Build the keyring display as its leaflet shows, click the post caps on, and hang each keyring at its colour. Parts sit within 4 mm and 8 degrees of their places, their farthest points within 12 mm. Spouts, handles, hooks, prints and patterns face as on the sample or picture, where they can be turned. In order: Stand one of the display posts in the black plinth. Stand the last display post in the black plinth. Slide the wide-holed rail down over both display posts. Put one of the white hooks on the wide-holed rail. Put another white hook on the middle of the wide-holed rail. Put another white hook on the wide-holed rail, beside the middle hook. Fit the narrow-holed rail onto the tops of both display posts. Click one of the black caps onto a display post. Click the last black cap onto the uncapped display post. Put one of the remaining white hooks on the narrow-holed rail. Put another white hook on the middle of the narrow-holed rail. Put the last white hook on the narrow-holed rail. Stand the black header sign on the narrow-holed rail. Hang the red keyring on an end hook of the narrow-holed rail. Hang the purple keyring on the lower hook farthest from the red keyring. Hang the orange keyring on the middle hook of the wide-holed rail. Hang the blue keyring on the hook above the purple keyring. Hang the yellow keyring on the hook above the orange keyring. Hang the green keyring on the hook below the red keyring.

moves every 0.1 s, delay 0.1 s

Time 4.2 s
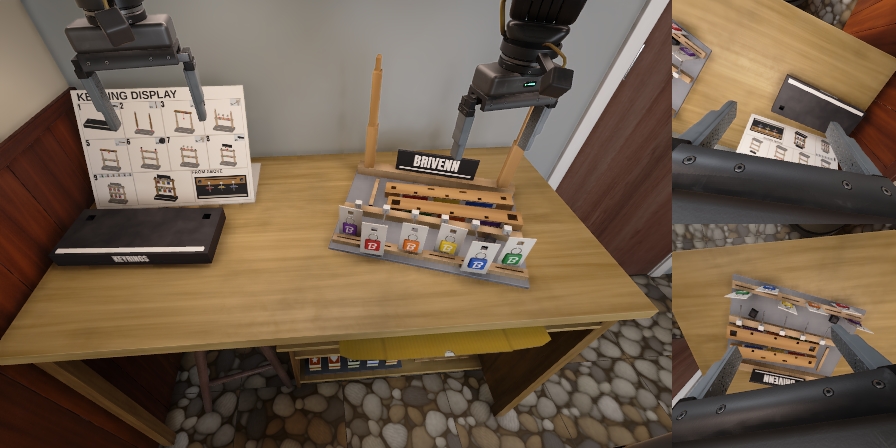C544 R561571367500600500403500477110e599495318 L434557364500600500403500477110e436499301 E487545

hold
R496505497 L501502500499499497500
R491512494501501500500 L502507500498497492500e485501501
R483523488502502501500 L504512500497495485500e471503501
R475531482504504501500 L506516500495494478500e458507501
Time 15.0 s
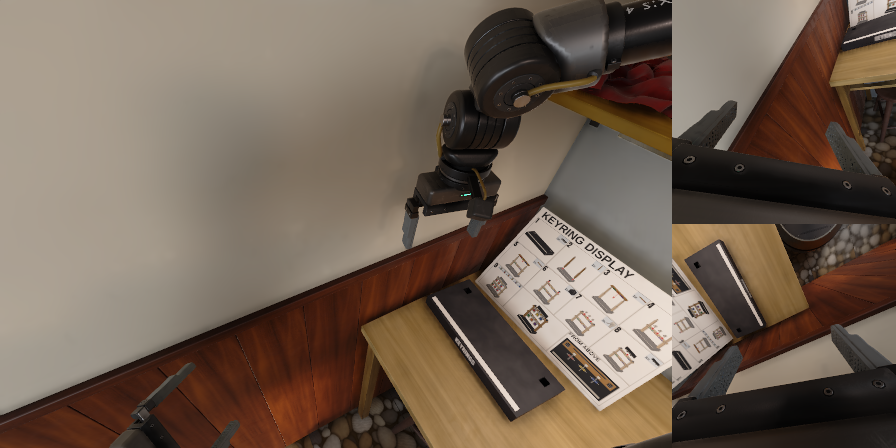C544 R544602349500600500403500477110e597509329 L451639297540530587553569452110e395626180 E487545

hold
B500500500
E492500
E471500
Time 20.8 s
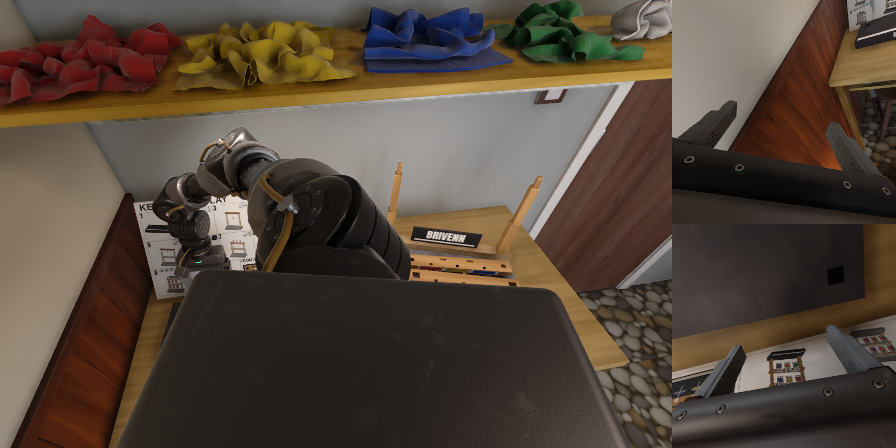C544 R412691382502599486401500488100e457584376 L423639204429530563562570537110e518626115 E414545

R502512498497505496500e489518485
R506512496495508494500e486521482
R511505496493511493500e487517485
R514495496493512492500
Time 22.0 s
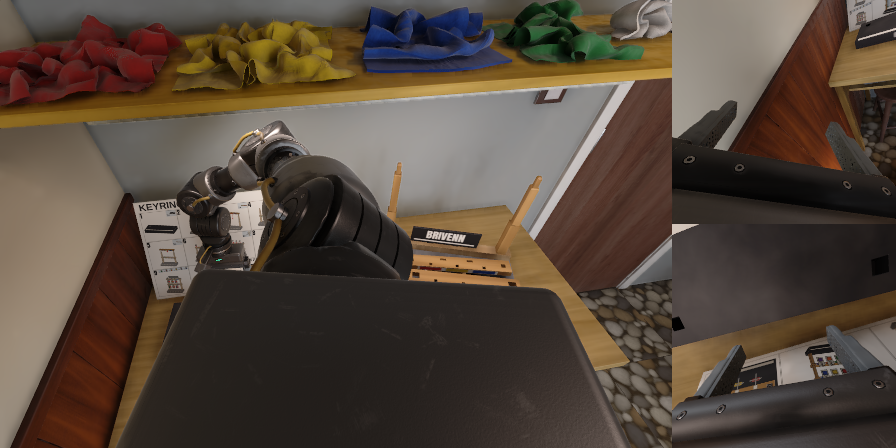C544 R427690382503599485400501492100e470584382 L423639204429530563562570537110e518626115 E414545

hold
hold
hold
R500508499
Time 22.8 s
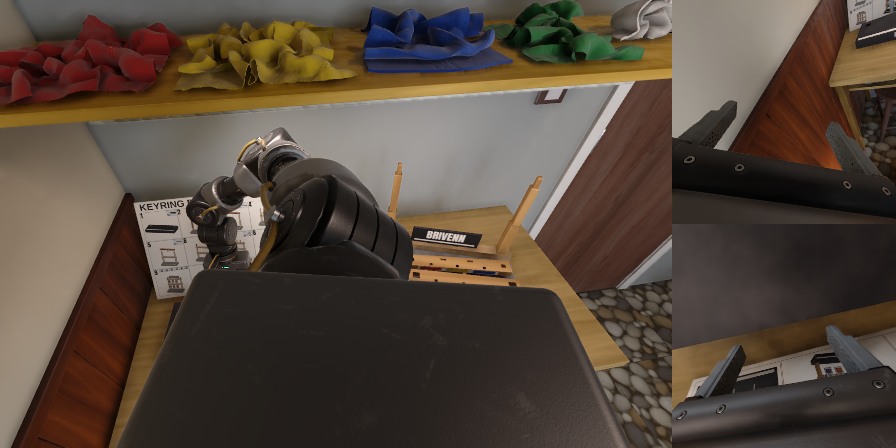C544 R428697382502599486401500490100e472587381 L423639204429530563562569537110e518626115 E414545

R500510493500499500500
R500504489500498500500
R499500486500496500500
R498498484500494500500
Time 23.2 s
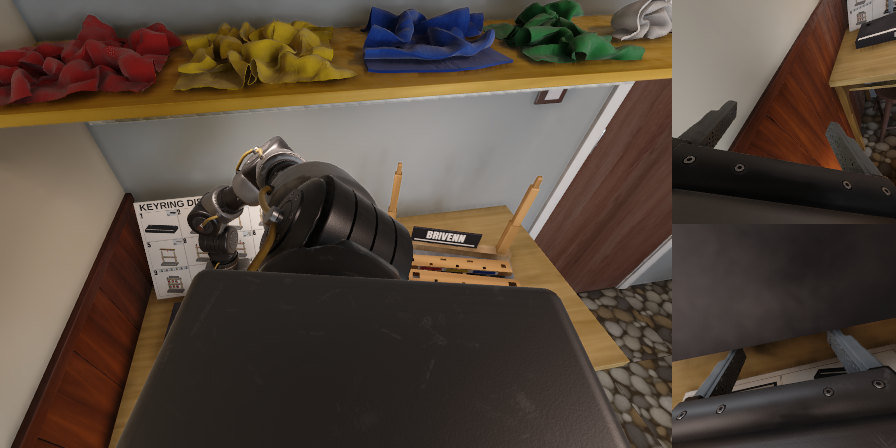C544 R428701379502599486401500488100e471590379 L423639204429530563562570537110e518626115 E414545

R497498477499492500500
R497498472499490500500
R498497469498489500500
R499498468498488500500
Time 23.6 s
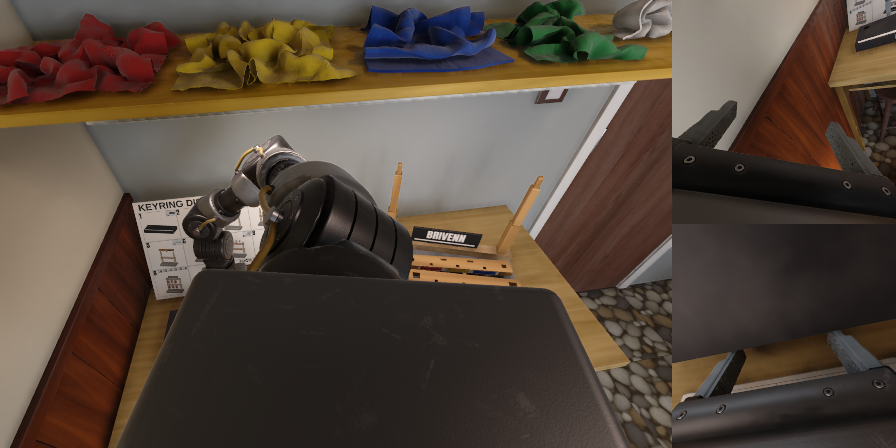C544 R427701373502599488402500482100e471590378 L423639204429530563562570536110e519626114 E414545

R500499468497488499500
R502500468498489499500
R502499469498489499500
R504499468497489499500
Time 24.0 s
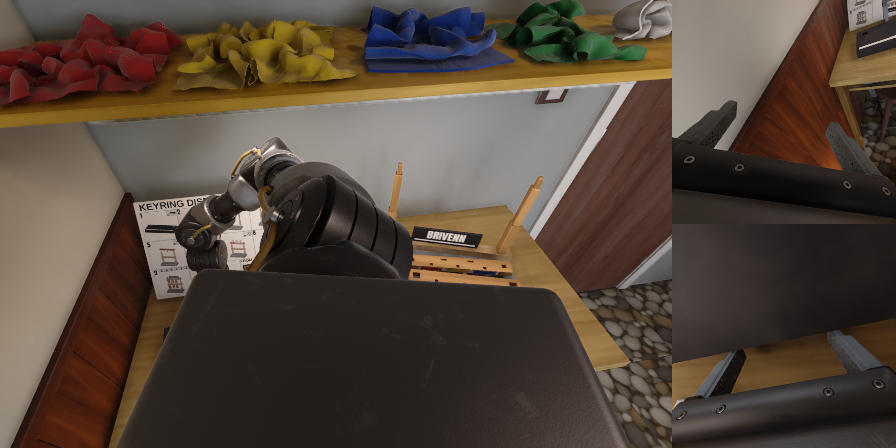C544 R427700366504599489404500471100e471590378 L423639204429530563562570537110e519626114 E414545

R504499468497489499500e494501497
R506499467498489499500
R506499468498489499500
R507499468497489499500
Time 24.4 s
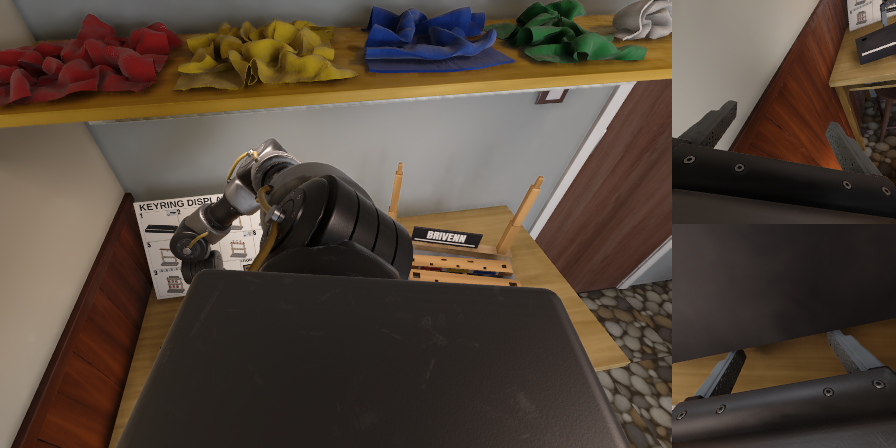C544 R428700357505599489409500459100e469591377 L423639204429530563562570537110e519626114 E414545

R508499470498490499500
R510500469497490498500
R510500470498490498500
R511499471498490498500
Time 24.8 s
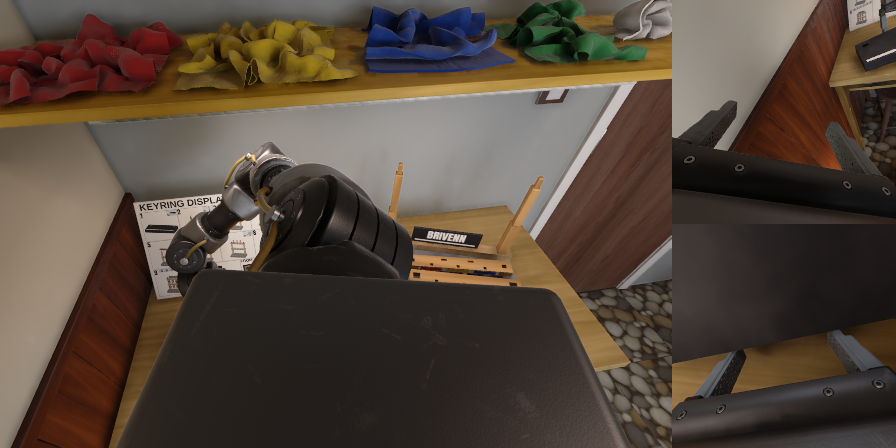C544 R429701349506599490413500450100e468592376 L423639204429530563562570537110e519626114 E414545

R510499474498491499500
R509499480497493499500
hold
hold
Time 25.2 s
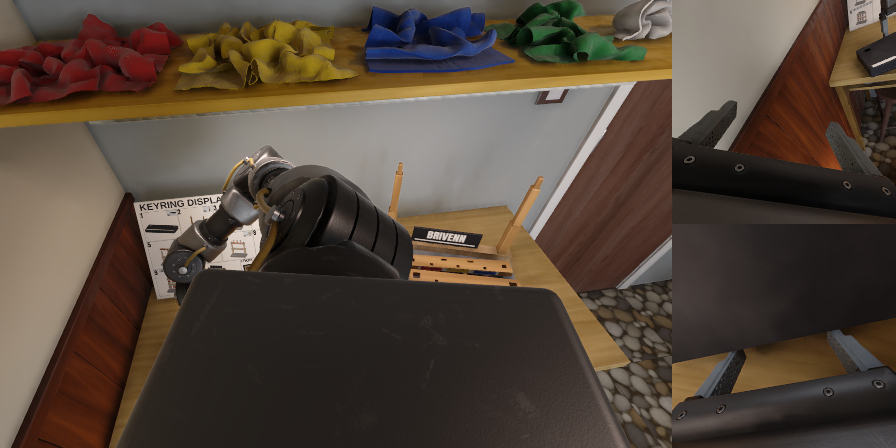C544 R431700344506599491418500443100e468593375 L423639204429530563562569537110e519626115 E414545

hold
R504500494
hold
R502500497
R499498502
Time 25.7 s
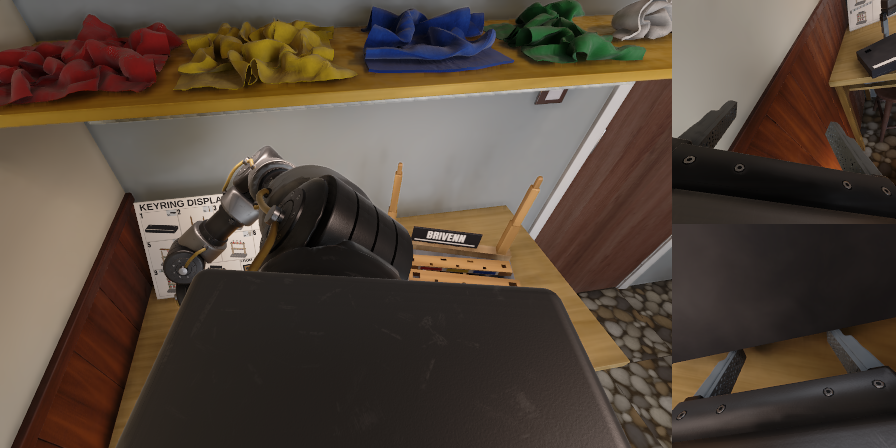C544 R431700343507599490418500443100e467593376 L423639204429530563562569537110e519626115 E414545

R496495507
R494488509
R495482507
R495477506
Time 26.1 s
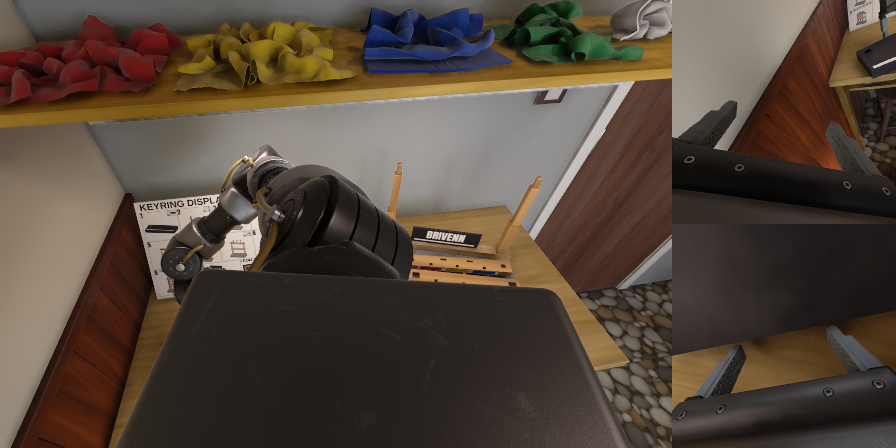C544 R429699345508599489419500442100e466592377 L423639204429530563562569537110e518626115 E414545

R493476504
R482478498
R472483488
R464490479e468503484
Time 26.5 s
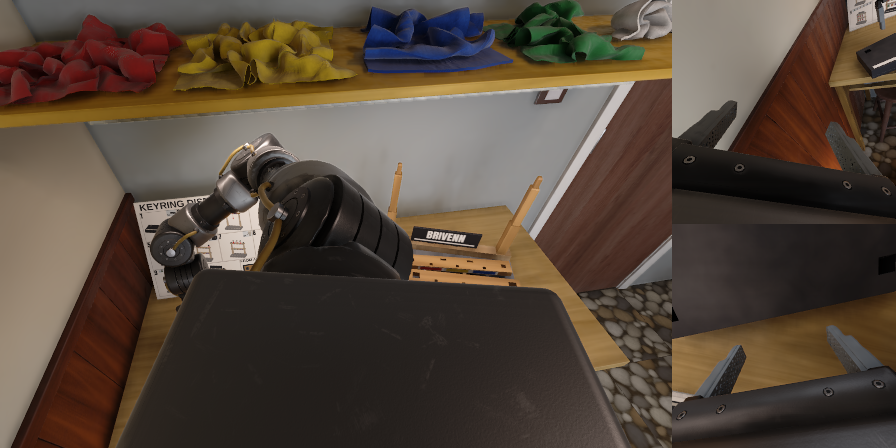C544 R426690347508599488419499442100e466588378 L423639204429530563562570537110e518626115 E414545

R464496476
R470499479
R480499485
R490499492
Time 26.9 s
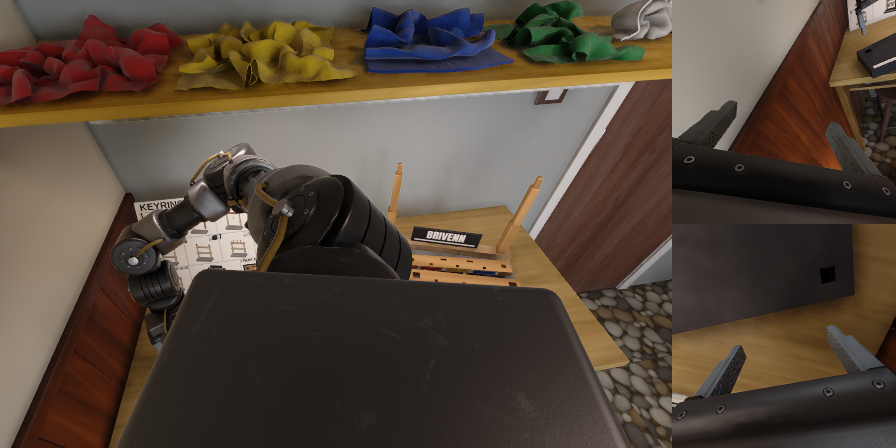C544 R413687339508599488419500442100e455590372 L423639204429530563562569537110e519626115 E414545

hold
hold
hold
hold
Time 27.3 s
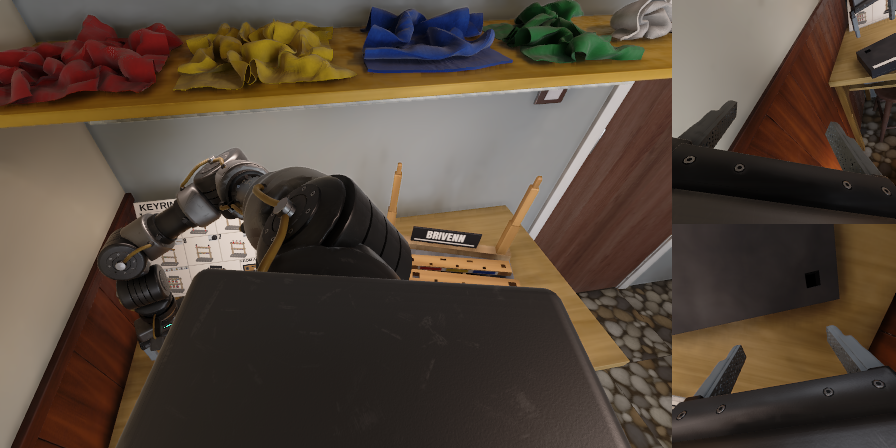C544 R410687336508599488419500442100e452590370 L423639204429530563562570537110e518626115 E414545

B500500496
B500500485
B500500469
R501500502 B500500454
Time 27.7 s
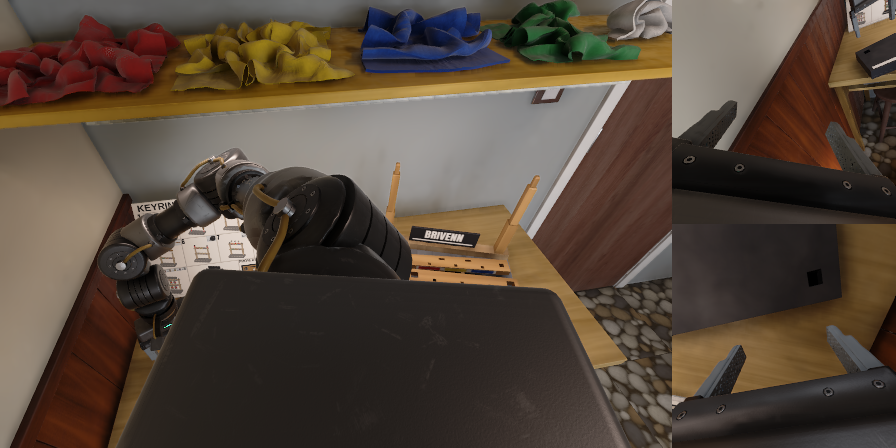C544 R411687337508599488419500442100e452590370 L423639204429530563562569537110e519626116 E414545

L500500502 B500500443
R502500502 B500500434
B500500428
R501500500 B500500426
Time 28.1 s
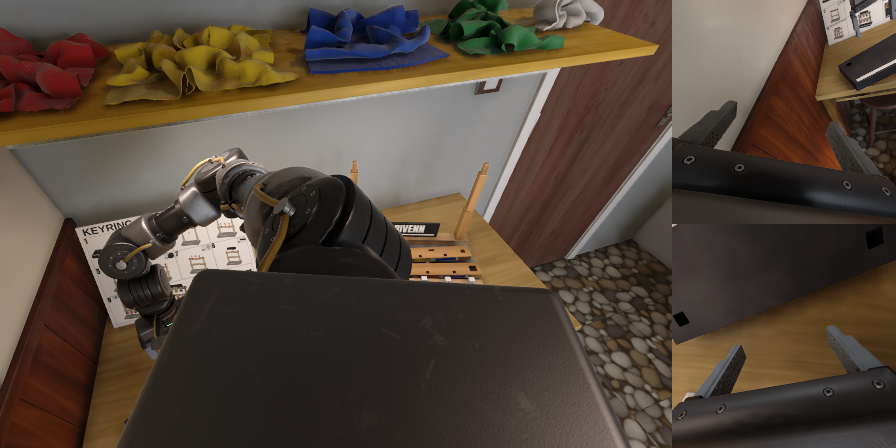C544 R411687337508599488419500442100e453590370 L423639204429530563562569537110e518626115 E414545

B500500427
B500500430
B500500438
B500500449
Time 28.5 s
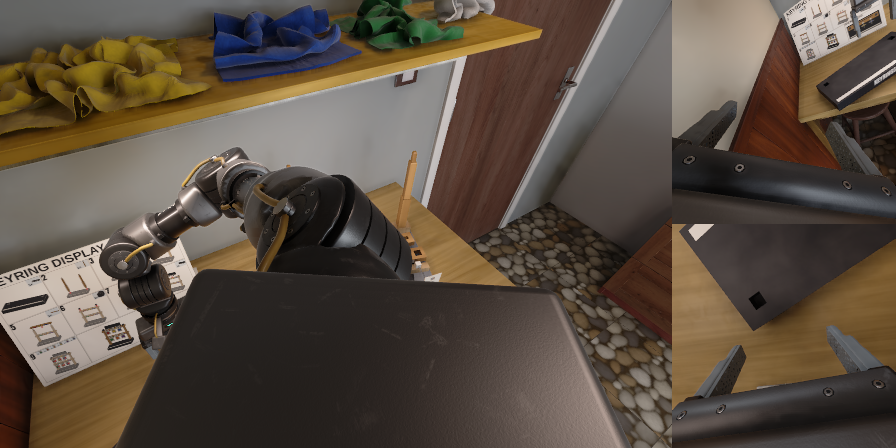C544 R411687337508599488419500442100e453590370 L423639204429530563562569537110e518626115 E414545

B500500462
R499500498 B500500477
B498500491
R498500498 L500500498 B490500500
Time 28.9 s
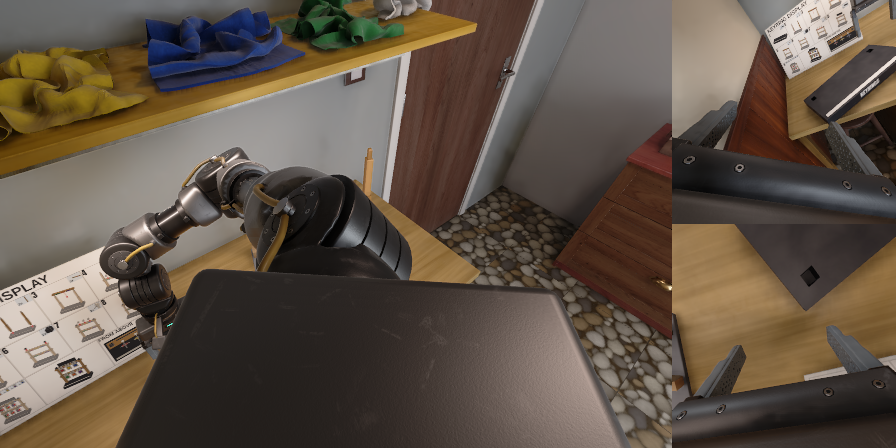C544 R411687337508599488419499442100e453590370 L423639204429530563562570537110e518626115 E414545

B477500502
B463500502
B450500501
B442500501
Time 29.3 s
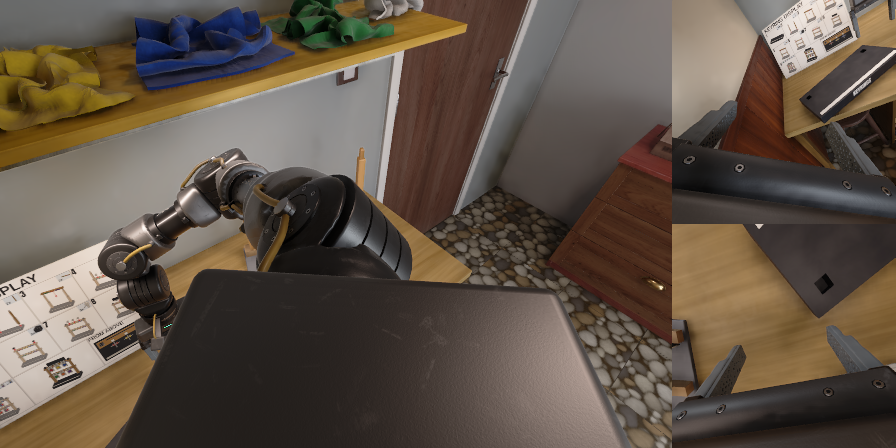C544 R412688336509599488419500442100e455590370 L424639204429530563562569537110e521626115 E414545

B439500501
L500500500 B439500501
B443500501
R499500500 B450500501
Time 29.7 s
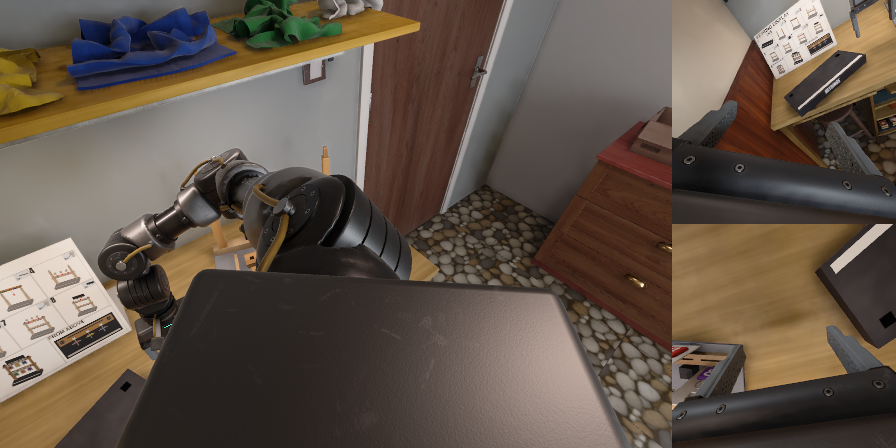C544 R410687337508599488419500442100e451591370 L423639204429530563562570537110e518626115 E414545

B462500501
B476500500
hold
hold
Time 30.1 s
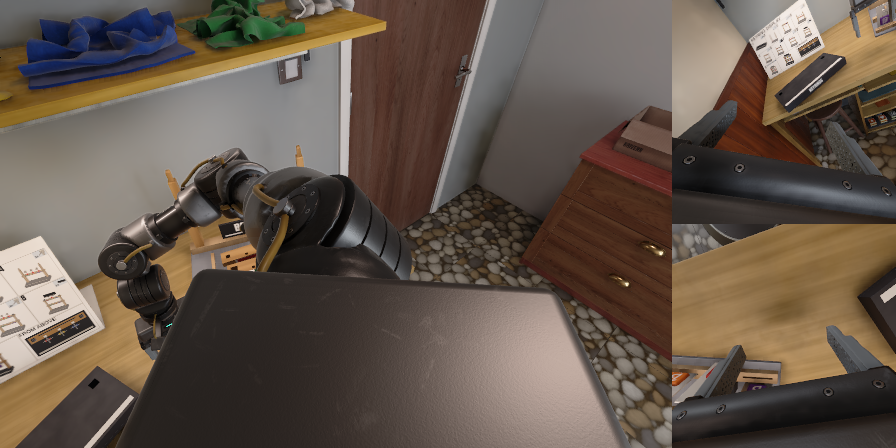C544 R410687337507599488419499442100e450591370 L423638204428530563561570537110e516626115 E414545

hold
hold
hold
hold
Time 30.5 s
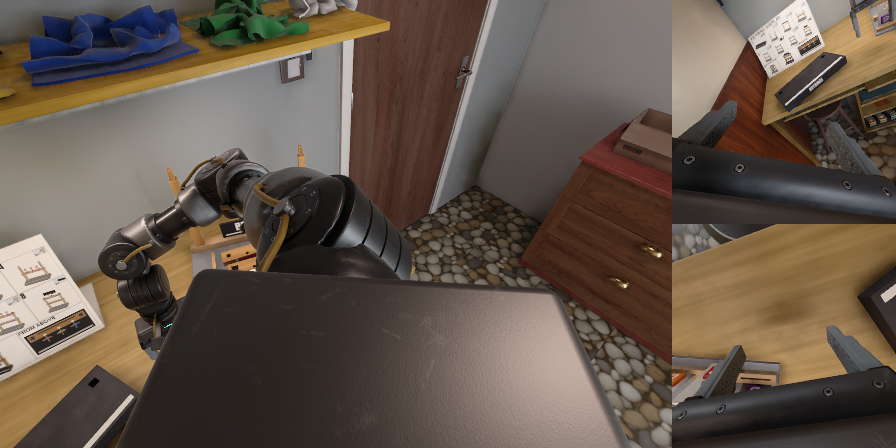C544 R411687336508599488419500442100e454590370 L424639204429530563562569537110e520626115 E414545

E510501
E534501
E568501
E599501
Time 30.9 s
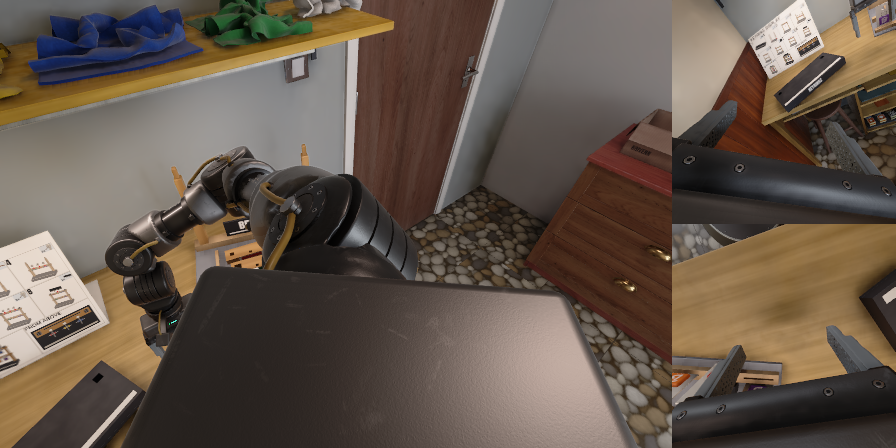C544 R415687340507599488417500445100e458590372 L422639207431530566563570534110e514626115 E416545

E618502
E618502
E600502
E567501
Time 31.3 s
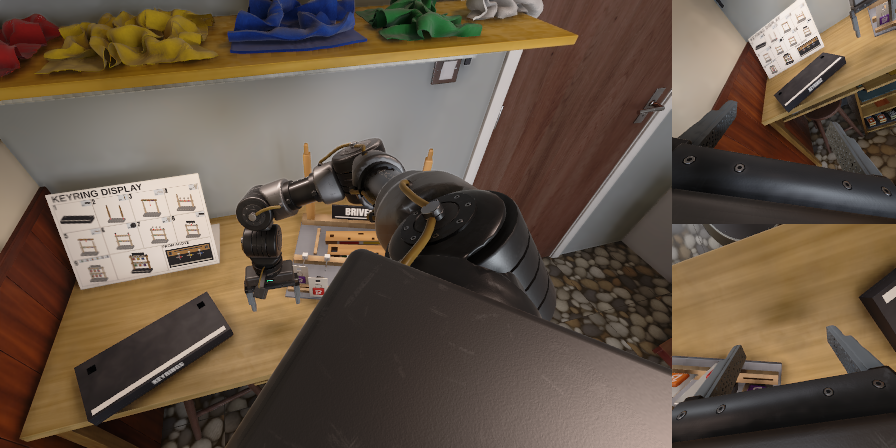C545 R469687366502599486401500486100e521590377 L419639243466530589572570504110e462626120 E442546

hold
hold
hold
hold
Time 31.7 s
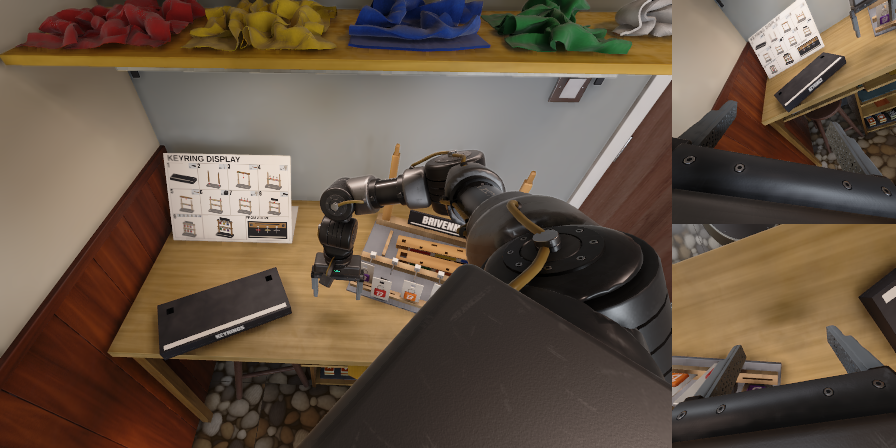C545 R500687370498599486400500509100e554590368 L424639261487530595571569488110e438626132 E455546

hold
hold
R494499511505501501500
R488497524510502502500
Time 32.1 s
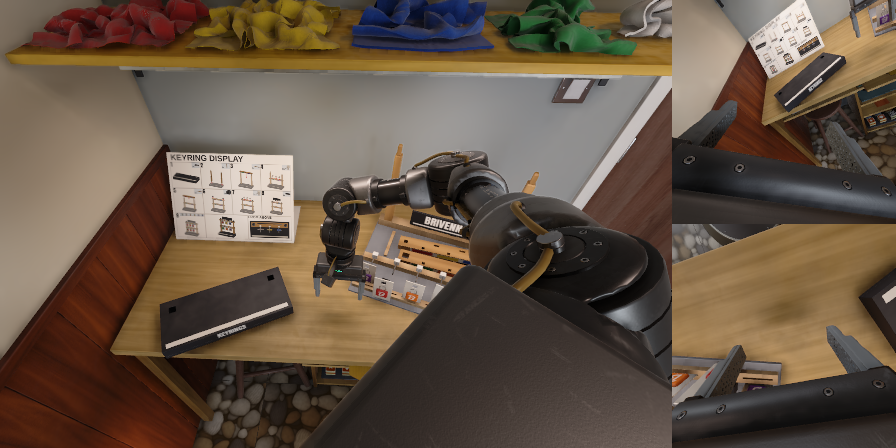C545 R501687370498599486400500509100e554590368 L424639261488530595571569487110e438626132 E455546

R481494543517505503500
R480490556523508502460
R486484568527513501460
R495478572528517500460
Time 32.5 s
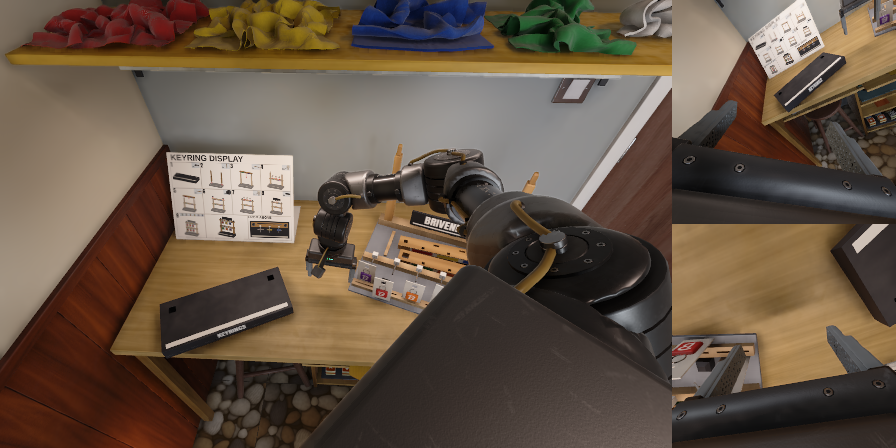C545 R494684387495599510401494516097e552590368 L424639261488530595571570487110e438626132 E455546

R508475569527523500460e502507497
R520473563524527499500e508522489
R533473554521530500500e513531483
R543471549518531500500e514529482
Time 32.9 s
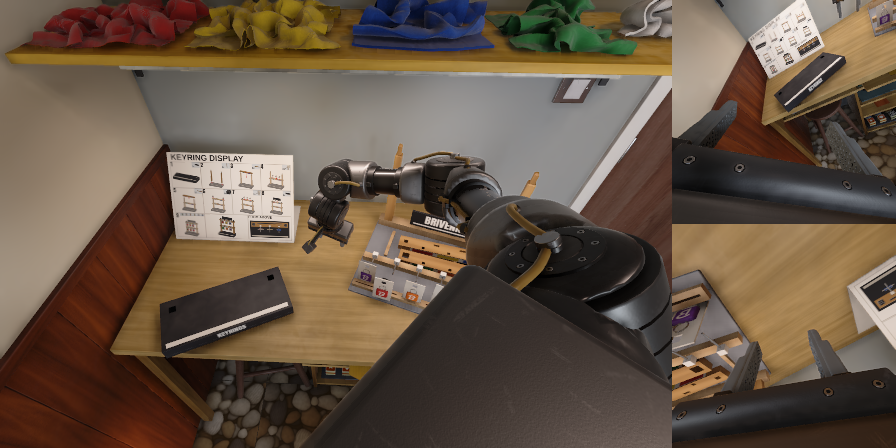C545 R497675412504591542410485541051e552592367 L424638261488530595571569487110e438626132 E455546

R551467544515528499500e516520486
R555463540511523498500e516512491
R554458535506512496500e518504495
R552454531502501493500e518499497
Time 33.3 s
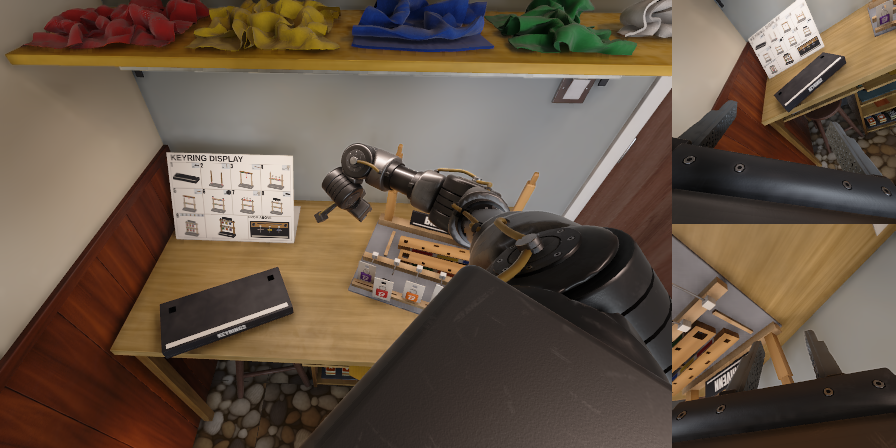C545 R516662429521582553429476566050e557600362 L424639261488530595571569487110e438626132 E455546

R549450528497490490500e517493500
R546451526493482488500e516484505
R541458524491478489500e517475509
R533469522491478490500
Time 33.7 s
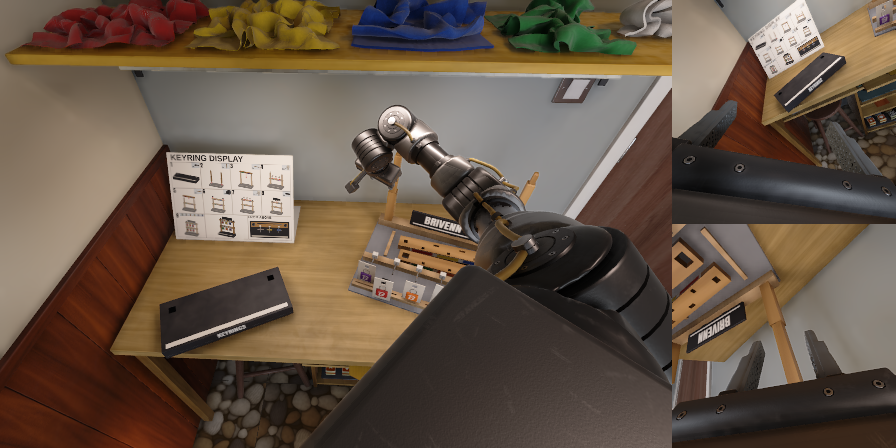C545 R534644440523582552417489555050e563597362 L424639261488530595571570487110e438626132 E455546

R524483521493483493500
R515494519495490496500
R507501512
R502501506
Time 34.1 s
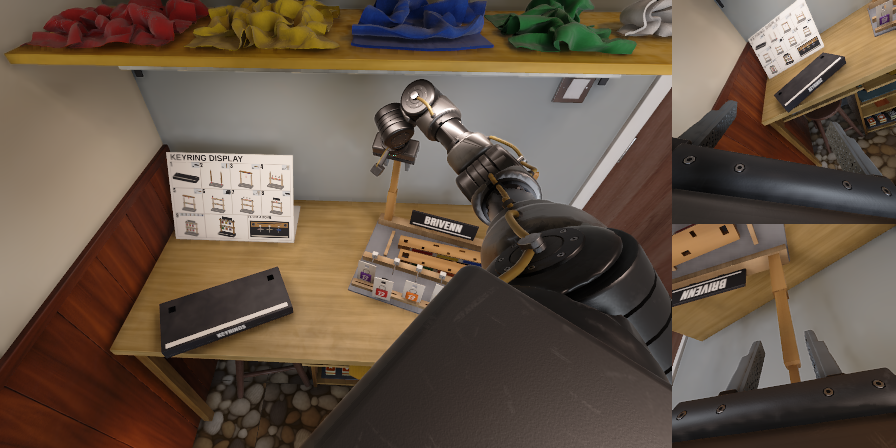C545 R542638448520585549408500538050e568588366 L424638261488530595571570487110e437626132 E455546

R500500501500499500500
hold
hold
hold
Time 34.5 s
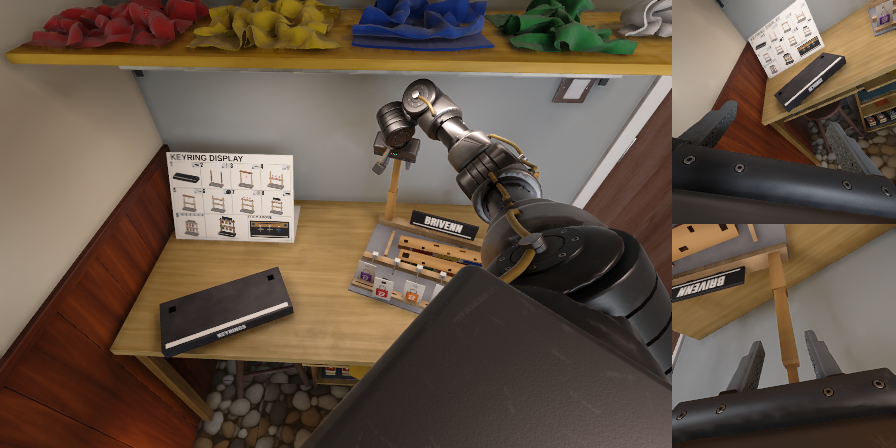C545 R543638448520585549407500537050e568587366 L424638261488530595571569487110e438626132 E455546

hold
hold
R499500500
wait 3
R502504507
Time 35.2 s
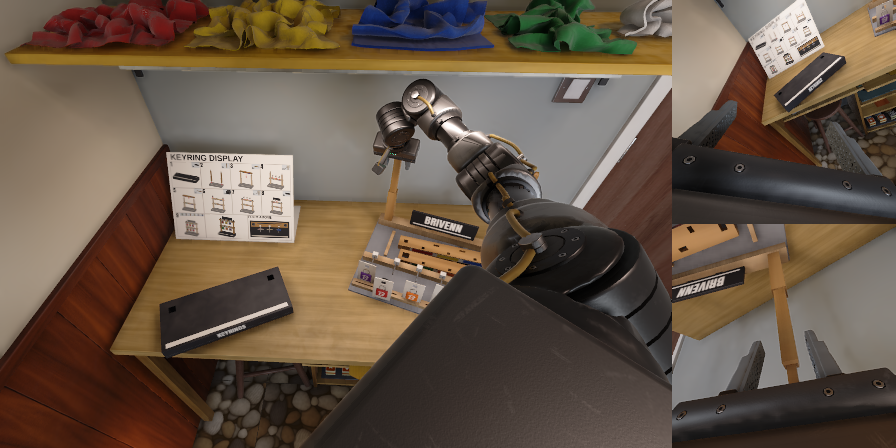C545 R543638448520585549407500537050e568587366 L424638261488530595571570487110e438626132 E455546

R504507514
R507510519
R508510520501500500500
R508510519
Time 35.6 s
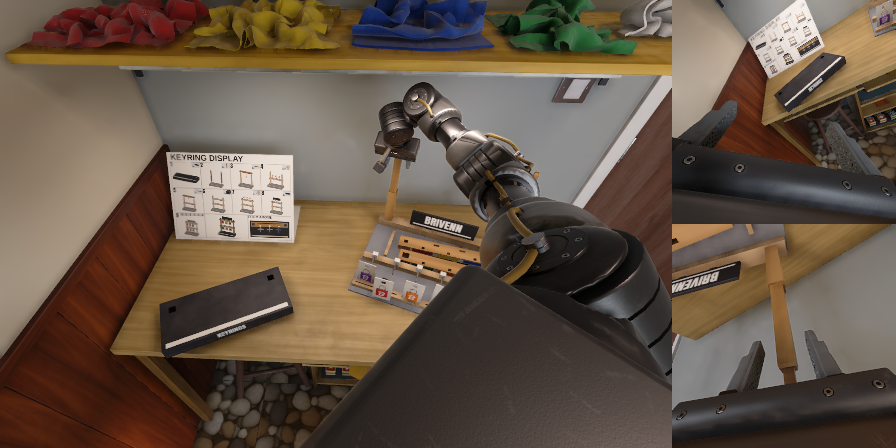C545 R544641454520585549407500537050e567586367 L424638261488530595571569487110e438626132 E455546

R507507516
R504504510
hold
hold
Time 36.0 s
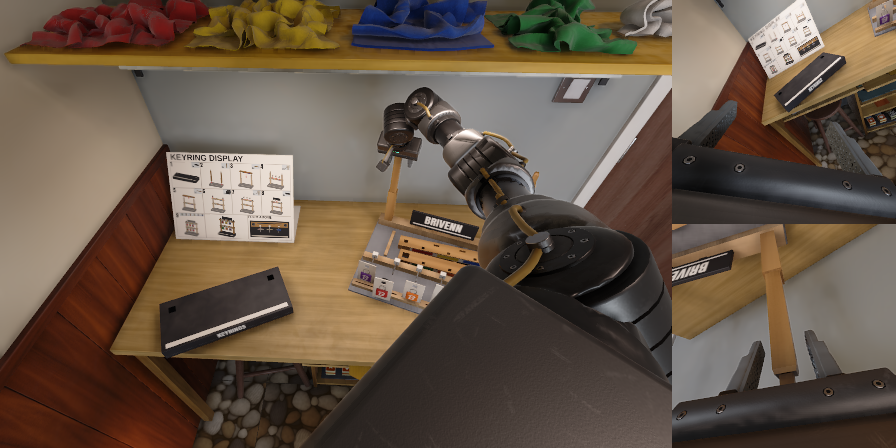C545 R547643459520585549407500537050e565585368 L424638261488530595571569487110e438626132 E455546

R500500500500500500460
R501500500500500500460
R500500500500500500460
R500500499500500500460
R500500500500500500467
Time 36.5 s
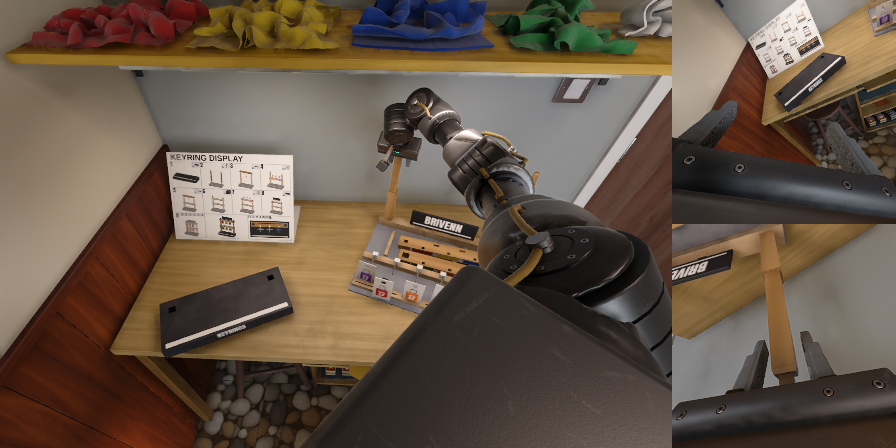C545 R547643459520585550407500537033e564585368 L424638261488530595571569487110e438626132 E455546

R500500500
hold
hold
R500489500
R499479499
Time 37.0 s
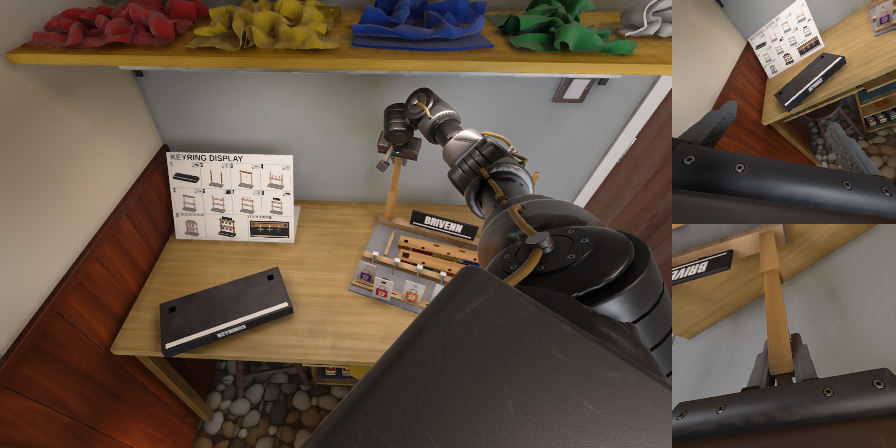C545 R547643459520585549407500537019e564585368 L424638261488530595571570487110e438626132 E455546

R497470499
R490471497499499500500
R476478494498496499500
R459489490498493499500
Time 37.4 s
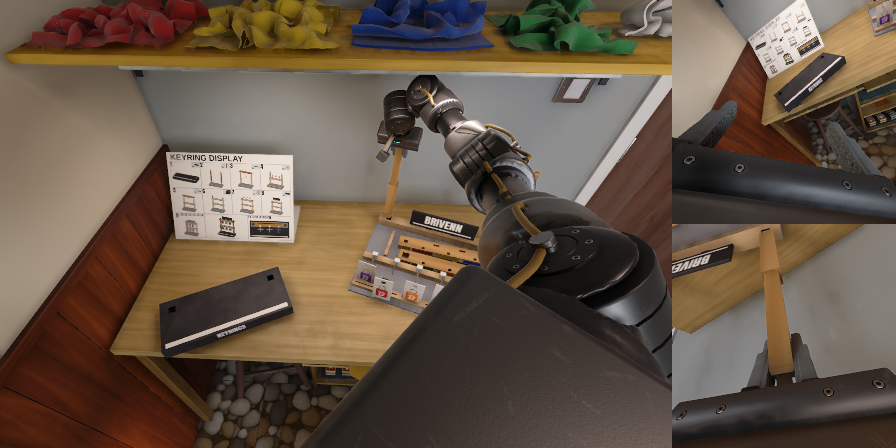C545 R545634459519585549407500537019e564582369 L424638261488530595571570487110e437626132 E455546

R442500486497490499500
R433505483497489499500
R428508480496488498500
R428509477497488498500
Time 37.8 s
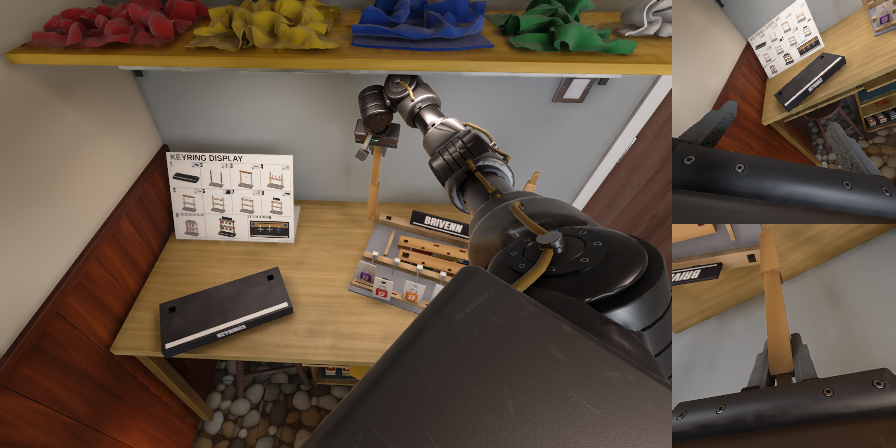C545 R526633454515586548403502526019e554584370 L424638261488530595571570487110e438626132 E455546

R429510475497487499500e461508498
R430509474498487499500e462506497
R430507472498488499500
R431506470499488499500
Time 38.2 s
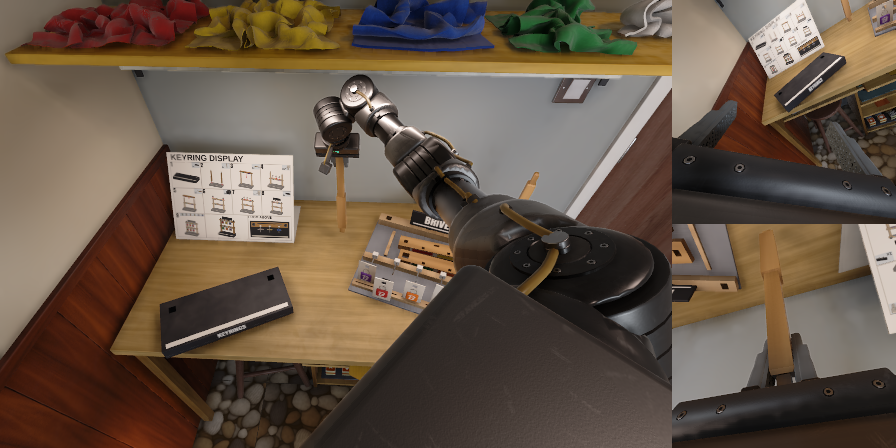C545 R499636444509588547401505509019e539587370 L424639261488530595571569487110e438626132 E455546

R431504468499488499500
R432503466500488499500
R433500465500488499500
R434499463501489500500
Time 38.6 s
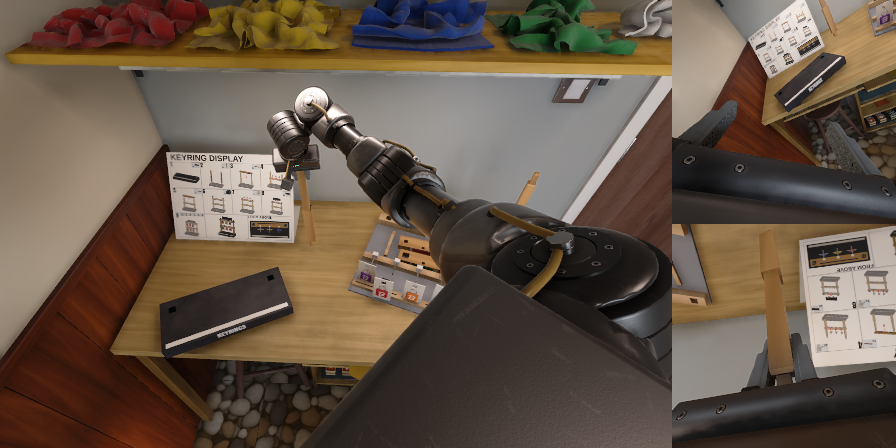C545 R473638432503588547400507493019e523590366 L424639261488530595571569487110e438626132 E455546

R436496463501490499500
R436493462502491500500
R436489463502492500500
R436487462503494501500e458502477
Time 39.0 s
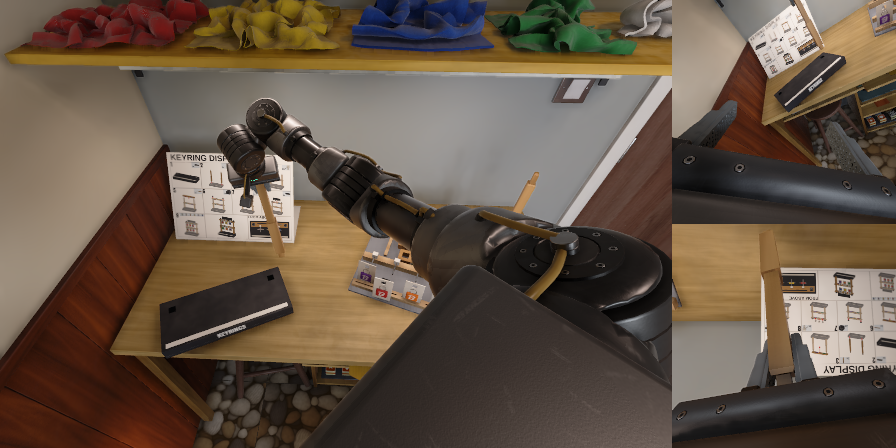C545 R447637418497587549402508480019e507591361 L424638261488530595571570487110e438626132 E455546

R436486462502497502500e458500475
R438487461502498503500e460495476
R439488459501497503500
R441490455500495503500
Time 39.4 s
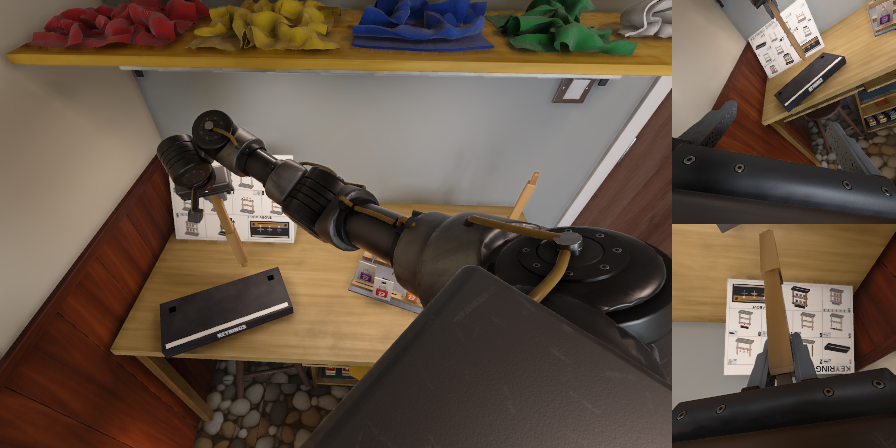C545 R423632403493586551404507475019e491590352 L424639261488530595571569487110e438626132 E455546

R442492452500494504500
R445494450500494504500
R450497450500494504500
R457501454500494503500e475491476
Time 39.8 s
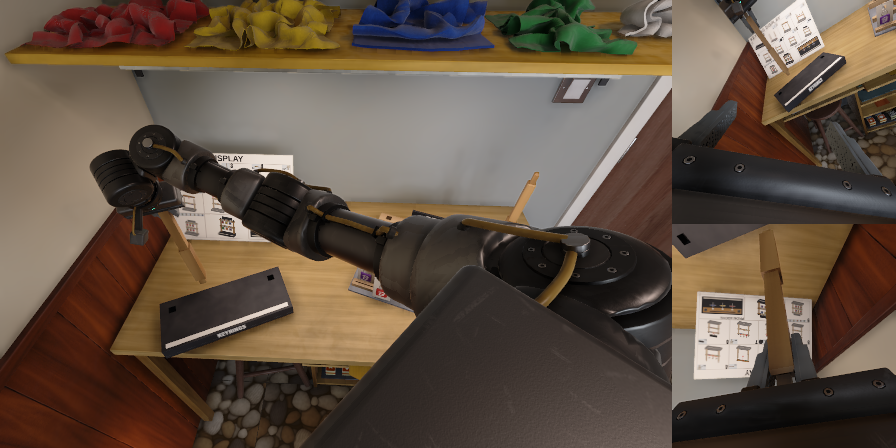C545 R401629385486585551405503468019e478586342 L424638261488530595571569487110e438626132 E455546

R469508466500495502500
R481512479500496502500
R492514490499498501500
R498512497
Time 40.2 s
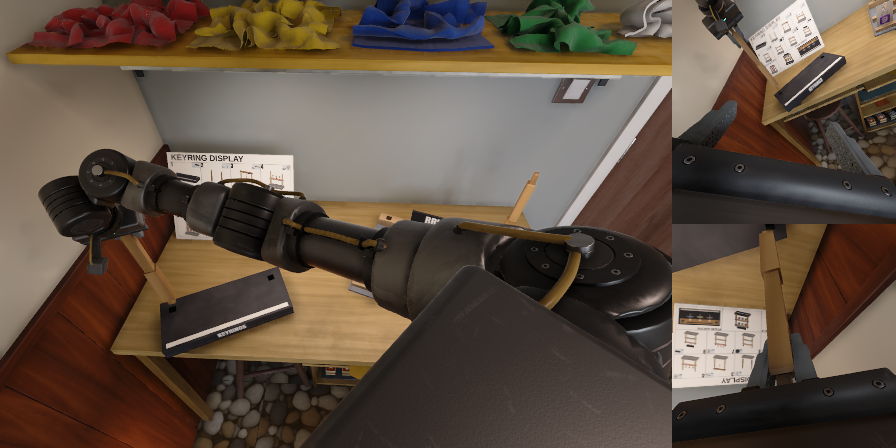C545 R388632371480584550407500462019e471584335 L424638261488530595571569487110e438626132 E455546

hold
R501502500
hold
hold
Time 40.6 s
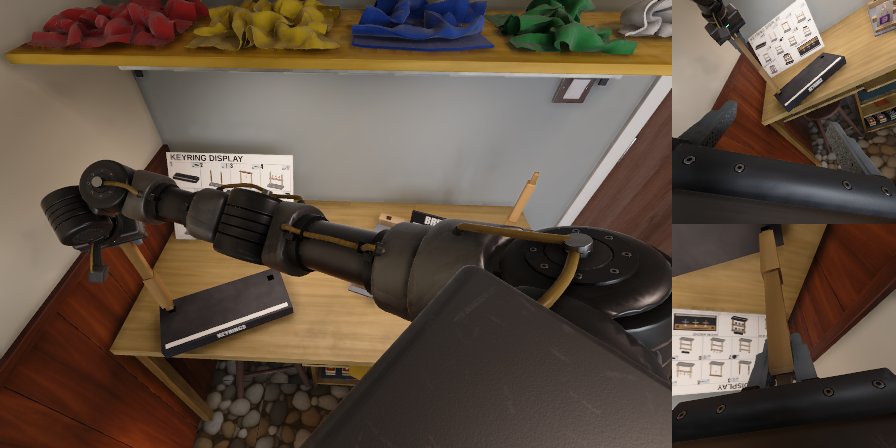C545 R387635370479585549408499461019e470585334 L424638261488530595571569487110e438626132 E455546

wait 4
R501499500
hold
hold
hold
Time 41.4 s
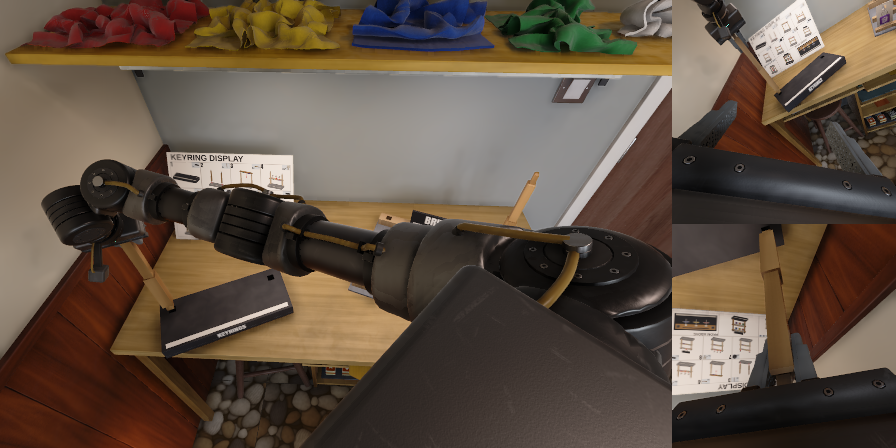C545 R387635370479585549408500462019e471585334 L424638261488530595571569487110e438626132 E455546

R500502499
R500504498
R500506498
R500506499
R501507499
